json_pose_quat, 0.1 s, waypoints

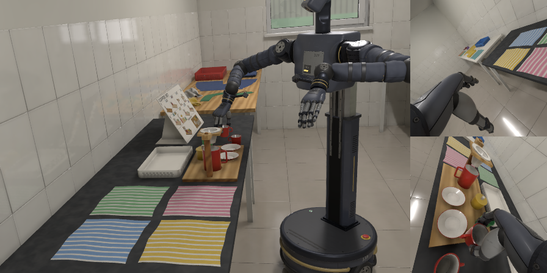R 467 -285 111, 0 0 -100, 97 25 0, 45, tips 15 17 124, 24 76 125, 6 77 126, -10 43 56, -22 42 51. L 551 357 284, 24 10 -97, -88 -39 -26, 96, tips 15 12 123, 21 -104 125, 4 -106 126, -13 -106 122, -28 -104 102. Base. Camera 1585 1309 706, -50 -81 -31, -83 55 -8
{"right": {"position": [0.467, -0.285, 0.111], "rotation": [0.000, -0.610, -0.792, 0.000], "gripper": 0.045, "thumb": [0.015, 0.017, 0.124], "index": [0.024, 0.076, 0.125], "middle": [0.006, 0.077, 0.126], "ring": [-0.010, 0.043, 0.056], "little": [-0.022, 0.042, 0.051]}, "left": {"position": [0.551, 0.357, 0.284], "rotation": [0.108, -0.831, 0.540, -0.073], "gripper": 0.096, "thumb": [0.015, 0.012, 0.123], "index": [0.021, -0.104, 0.125], "middle": [0.004, -0.106, 0.126], "ring": [-0.013, -0.106, 0.122], "little": [-0.028, -0.104, 0.102]}, "base": [0.000, 0.000, 0.000]}

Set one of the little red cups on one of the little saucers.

{"right": {"position": [0.508, -0.205, 0.111], "rotation": [0.001, -0.610, -0.792, 0.000], "gripper": 0.030, "thumb": [0.015, 0.029, 0.123], "index": [0.023, 0.072, 0.124], "middle": [0.006, 0.071, 0.124], "ring": [-0.010, 0.041, 0.057], "little": [-0.021, 0.042, 0.051]}, "left": {"position": [0.551, 0.357, 0.283], "rotation": [0.107, -0.832, 0.540, -0.074], "index": [0.021, -0.106, 0.125], "middle": [0.004, -0.106, 0.125], "little": [-0.028, -0.105, 0.102]}}
